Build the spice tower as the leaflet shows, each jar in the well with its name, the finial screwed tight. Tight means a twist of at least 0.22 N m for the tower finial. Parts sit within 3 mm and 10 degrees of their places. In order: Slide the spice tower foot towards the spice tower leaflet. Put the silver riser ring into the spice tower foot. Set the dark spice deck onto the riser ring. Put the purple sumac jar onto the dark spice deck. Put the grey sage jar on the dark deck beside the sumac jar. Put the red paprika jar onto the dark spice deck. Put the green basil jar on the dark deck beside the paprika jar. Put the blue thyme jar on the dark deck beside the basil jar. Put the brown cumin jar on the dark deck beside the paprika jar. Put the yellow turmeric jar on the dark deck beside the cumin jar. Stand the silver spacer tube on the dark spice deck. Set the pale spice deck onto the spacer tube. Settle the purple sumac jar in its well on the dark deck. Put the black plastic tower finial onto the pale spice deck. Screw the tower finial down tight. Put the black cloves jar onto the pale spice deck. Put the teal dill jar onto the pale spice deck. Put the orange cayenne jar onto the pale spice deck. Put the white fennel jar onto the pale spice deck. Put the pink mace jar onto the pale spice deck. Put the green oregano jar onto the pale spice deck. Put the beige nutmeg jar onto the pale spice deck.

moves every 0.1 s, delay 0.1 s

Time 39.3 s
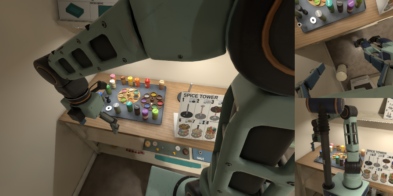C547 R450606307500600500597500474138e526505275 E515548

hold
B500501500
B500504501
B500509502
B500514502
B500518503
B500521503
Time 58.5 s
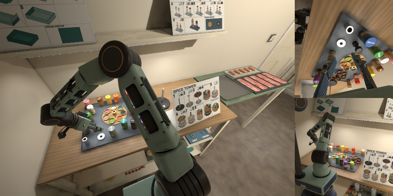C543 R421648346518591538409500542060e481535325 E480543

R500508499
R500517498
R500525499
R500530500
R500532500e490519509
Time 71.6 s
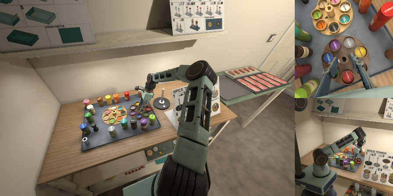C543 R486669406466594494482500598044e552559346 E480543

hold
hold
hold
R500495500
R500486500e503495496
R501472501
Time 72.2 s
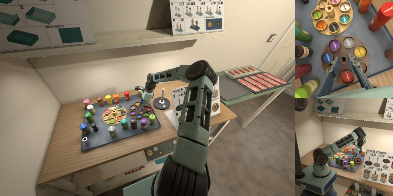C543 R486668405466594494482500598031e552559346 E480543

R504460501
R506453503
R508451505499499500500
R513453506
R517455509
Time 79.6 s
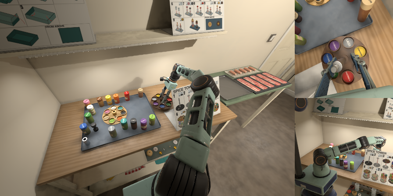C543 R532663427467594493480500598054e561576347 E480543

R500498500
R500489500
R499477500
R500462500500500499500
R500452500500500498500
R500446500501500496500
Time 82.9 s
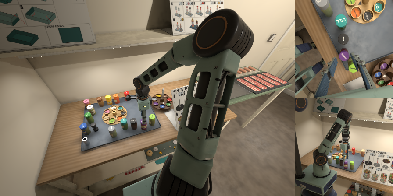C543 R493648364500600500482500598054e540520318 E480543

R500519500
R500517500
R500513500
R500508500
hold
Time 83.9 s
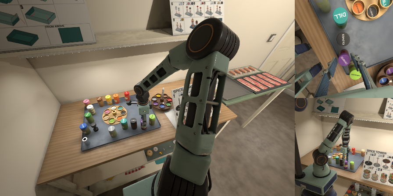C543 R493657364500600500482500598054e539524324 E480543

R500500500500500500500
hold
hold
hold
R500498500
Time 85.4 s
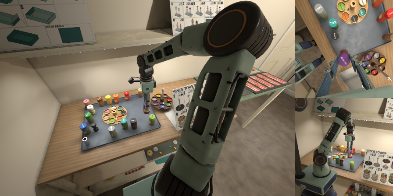C543 R499626378500600500482500598042e543517312 E480543

R519505542
R521512545
R521517546
R520520545
R518521542
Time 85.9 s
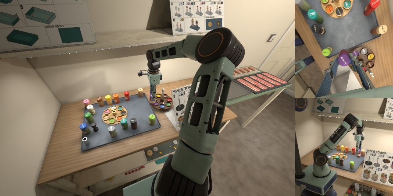C543 R510631401500600499482501598042e547529327 E480543

R516522537
R513523528e503527519
R508521518
R504515509
R501509503
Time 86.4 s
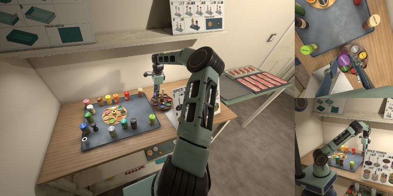C543 R517643417500600499482501598042e548545340 E480543

R499505500
R499502500
hold
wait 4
R500503499
R500507499
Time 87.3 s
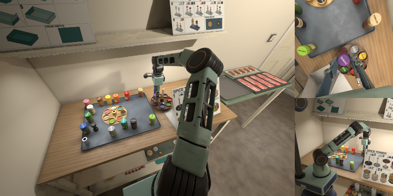C543 R517645417500600500482500598042e548546341 E480543

R501508499
R500508500
R500508500
R500508500
hold
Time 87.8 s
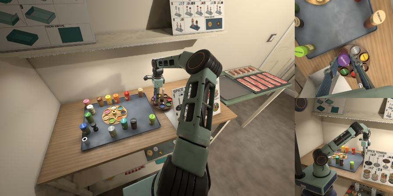C543 R517650417500600500482500598042e548548342 E480543

R500501500
hold
hold
hold
R500501500500500500514
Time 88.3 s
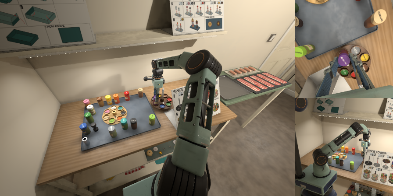C543 R517650417500600500482500598042e548548342 E480543

R500501500500500500512
hold
hold
R500494500
R500485500
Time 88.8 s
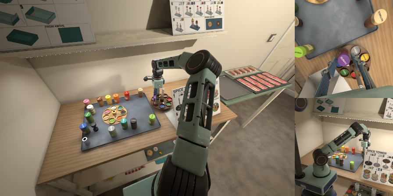C543 R517650417500600500482500598054e548548342 E480543

R497478497
R490476491500502500500
R480480482500505501500
R470486473499507502500
R464492468499510502500e493480487
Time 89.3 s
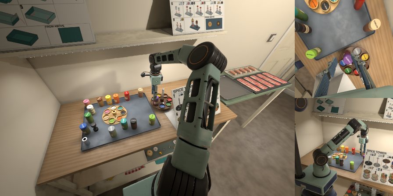C543 R510639411499600500487500599054e547540337 E480543

R461496465499512502500
R462499464500512503500
R461500465500513504500
R461501465499514504500
R461502465499515504500
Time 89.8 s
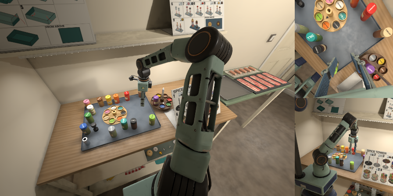C543 R489638392494600501511499599054e540529329 E480543

R462503465500515503500
R462503465501514503500e483487487
R461503465501514504500e482488487
R462504465501514504500
R462504466500513503500
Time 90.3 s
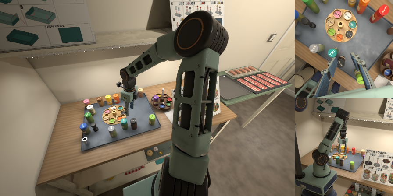C543 R468640373489599505538499593054e530520322 E480543

R461505465500512503500
R463505467501511502500
R466506468501509502500
R470507473501506502500
R476508478
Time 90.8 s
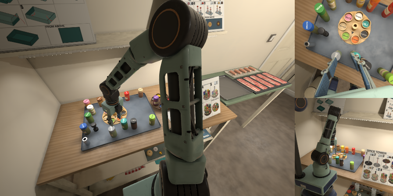C543 R448643355486599510556500583054e515516315 E480543

R484508486
R494508494
R499506499
R500503500
R500502500
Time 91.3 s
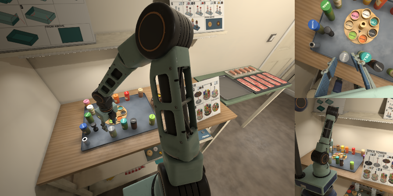C543 R442647350486598510557500582054e508516315 E480543

hold
hold
hold
R500508499
R500516499
R499520499
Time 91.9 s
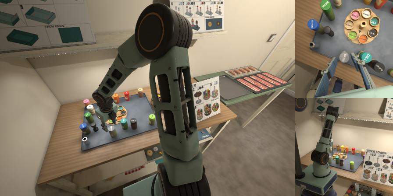C543 R442649350486598510557500582054e507517316 E480543

R500519500
R500514500
R500508500
R500503500
hold
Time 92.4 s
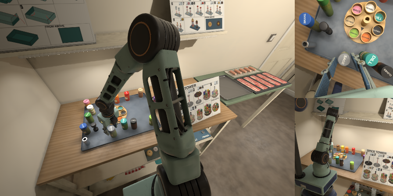C543 R442657349486598510557500582054e503521319 E480543

hold
hold
R500500500500501500479
hold
hold
hold
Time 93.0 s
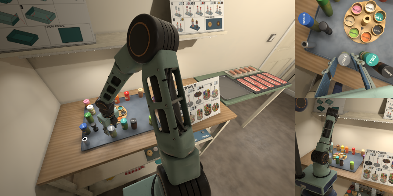C543 R442657349486598510558500582048e503521319 E480543

hold
hold
R500494500e506499501
R500484500e512495497
R501471501e515489489
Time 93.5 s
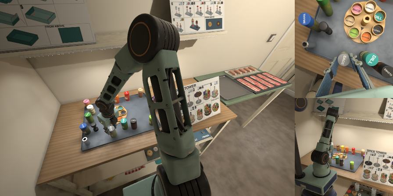C543 R442657349486598510558500582042e504520319 E480543

R501460502
R506457508499501500500
R515461516499502500500
R522466526500503500500
R529472533500503500500
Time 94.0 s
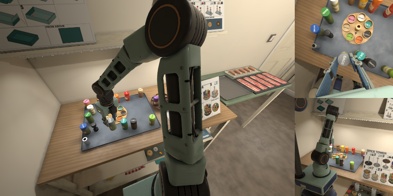C543 R445637353486598510559500581042e514513311 E480543

R532477537500503500500
R534481538500503500500
R535485539500503499500
R536488540500504499500
R536489541500504500500
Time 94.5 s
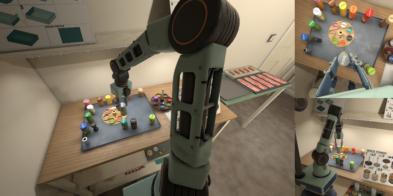C543 R463625373486599510563500578042e524512310 E480543

R536491540501503500500e517509513
R536492540501504499500
R536493540501504500500
R536495541501504500500
R536496541500504500500
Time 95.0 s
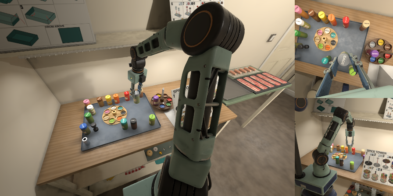C543 R483619395487599511569500573042e533517317 E480543

R536498540500503499500
R536501541501503499500
R536505541501504500500
R535509539501504500500
R530515534e510526522
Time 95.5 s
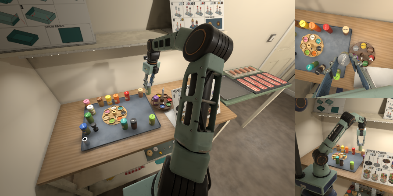C543 R503619418488599511573501568042e539528329 E480543

R524521527501502499500e509526520
R516528519501503500500
R508535510
R503537504501501500500
R501533501
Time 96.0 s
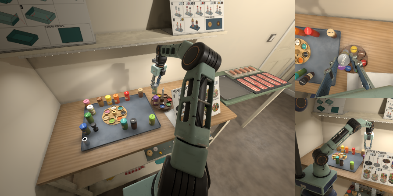C543 R515633431488599512576501565042e543542339 E480543

R500525500
R499515499
R499507499
R500503500
hold
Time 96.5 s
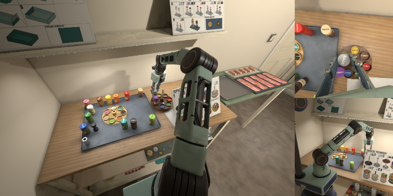C543 R515645431489599513576500565042e543546342 E480543

R500500500
hold
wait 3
R500503500
R499507500501500499500
R499509500
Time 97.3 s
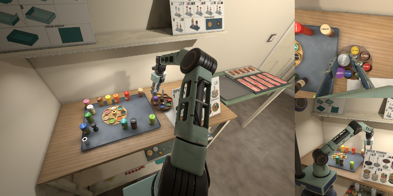C543 R515646431489599513576500565042e543546342 E480543

R500508500
R500508500
R500508500
hold
R500501500
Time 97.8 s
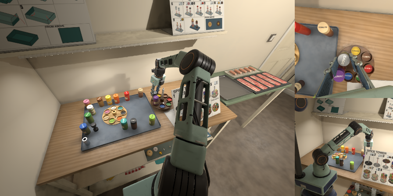C543 R515651431490598514576499565042e543548343 E480543

hold
hold
R500501500500500500514
R500501500500500500512
hold
hold
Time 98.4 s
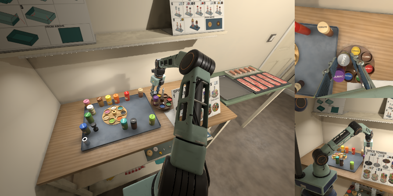C543 R515651431490599514576499565054e543548343 E480543

R500494500
R500486501
R496478501500501501500
R490475501500503501500
R478478502502508502500
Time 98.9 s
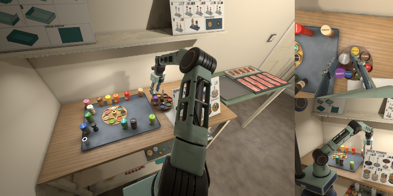C543 R513644431489598514577500564054e542546342 E480543

R463485503505514503500
R453493504507519504500
R450498504508523504500
R450501505509525504500e461487494
R450503505510526503500e453490494
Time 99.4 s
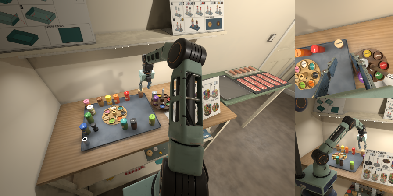C543 R491639433490595529594499535054e530537339 E480543

R451505505511526502500e444494493
R451506504510525501500
R453506504509522500500
R457506505508517499500
R464508504506511499500
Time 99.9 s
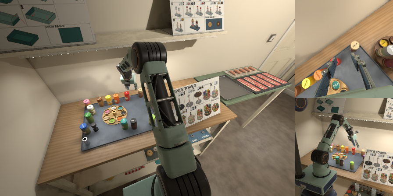C543 R465642436505589546600500490054e500537336 E480543

R472510502503505500500
R483510501501502500500
R492509501
R498507500
R500503500
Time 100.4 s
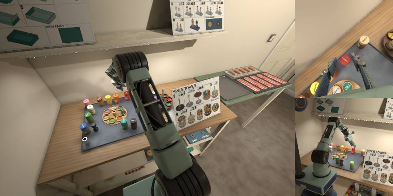C543 R454647437509587549598500482054e486544336 E480543

R500501500
hold
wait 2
R500508500
R499517501
R499522501
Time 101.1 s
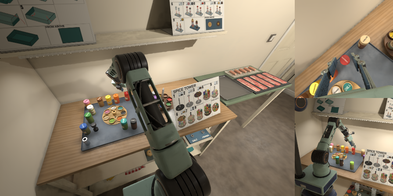C543 R454649437509587549598500482054e486545336 E480543

R500520500
R501515500
R501509500
R500504500
hold
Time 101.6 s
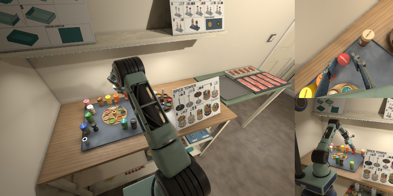C543 R454658437509587549598500482054e484550338 E480543

hold
R500500500500500500479
hold
hold
hold
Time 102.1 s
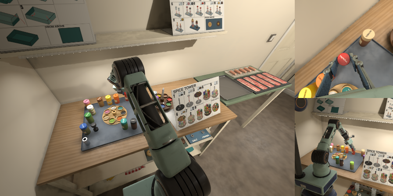C543 R454658437509587549598500482043e483550338 E480543

R500498500
R502490500
R507478499
R518467498500502500500
R528460498500505500500
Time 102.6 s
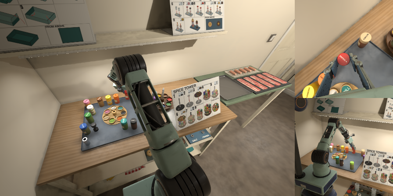C543 R456652437509587549598500482042e485547337 E480543

R536460498500509500500
R541462497500511500500
R543466496499512500500
R545467497499514499500e518483491
R545469497500515499500
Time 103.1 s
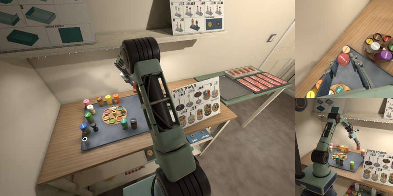C543 R477631435517587547593501464042e494533330 E480543

R547471497500515499500
R547472496500515500500
R549472496500516500500
R549474496500516500500
R549477496500516499500
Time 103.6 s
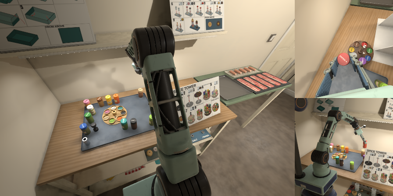C543 R503615433530587540579500439042e503526326 E480543

R550481496500516499500
R550486496500515499500
R547495496500513500500
R544503497500512500500
R540515497500512499500
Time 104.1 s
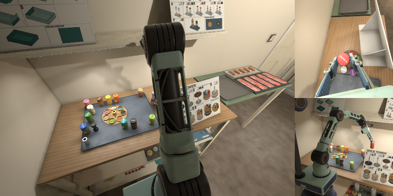C543 R530609431540587530559500420042e509524326 E480543

R533527497500512499500
R526537497500511500500
R519544498500510500500e503519519
R512547499500509499500
R506547499500508500500
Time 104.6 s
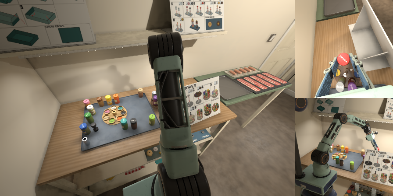C543 R545627429546587520541500409042e511531334 E480543

R502540500501505500500
R500531500501502500500
R499520499500501500500
R500510500
R500505500
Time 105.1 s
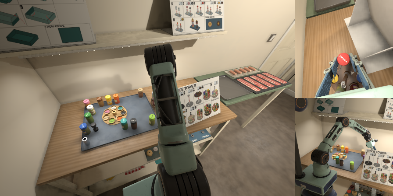C543 R546645429547587517534500406042e509541341 E480543

R500502499
hold
hold
hold
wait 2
R499503501500500498500
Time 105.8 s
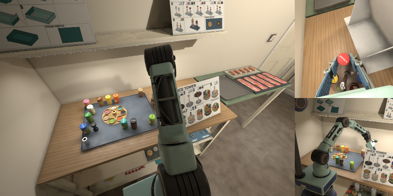C543 R546646429547587517534500406042e509541341 E480543

R499507501500500496500
R499508500
R500508499
R501507498
R501507499
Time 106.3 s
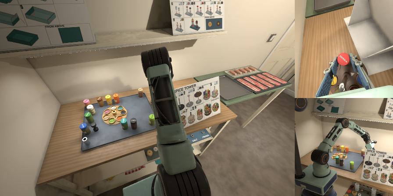C543 R546650429550585517534498406042e507544343 E480543

R500504499
hold
hold
hold
R500500500500500500514
R500500500500500500512
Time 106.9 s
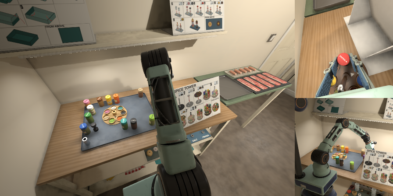C543 R546651429550585517534499406042e506545343 E480543

hold
hold
R499495500
R498485499
R495472498
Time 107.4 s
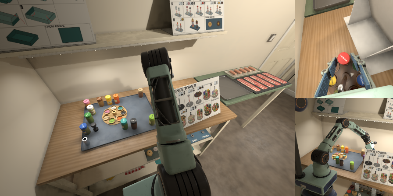C543 R546650429550585517534499406054e506544343 E480543

R492460497500500502500
R486456495499501503500
R481460493498501504500
R473467492498501504500
R468472491498501504500
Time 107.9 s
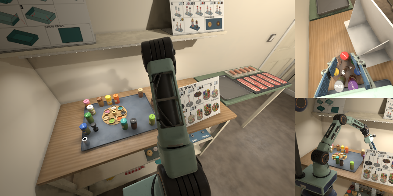C543 R539630427546587516534499406054e507534335 E480543

R462477488498501505500e497488488
R458483486498501505500e496489489
R455488485498501506500
R451493484497501507500
R449497483497501507500
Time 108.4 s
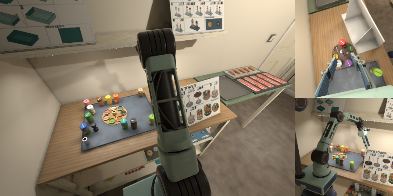C543 R518619420538592513533500405054e504528328 E480543

R449501483497501507500
R449504483497501507500
R449505484498501508500
R450507484498501508500
R449509483497501508500
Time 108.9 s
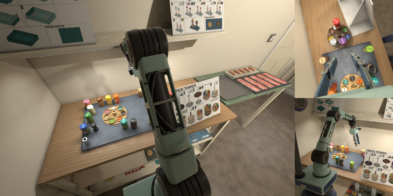C543 R490619410526596508531500405054e498526325 E480543

R450511484497501508500
R450512484498501508500
R450513483498501508500
R451513483497501508500
R450513484497501508500e491508503
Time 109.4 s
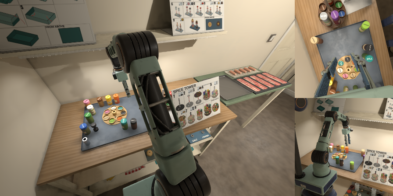C543 R462625401512599503529500404054e492529325 E480543

R450513484498501508500e491508503
R450513484499500507500
R451513483498500507500
R451514483498501507500
R451513485499501507500
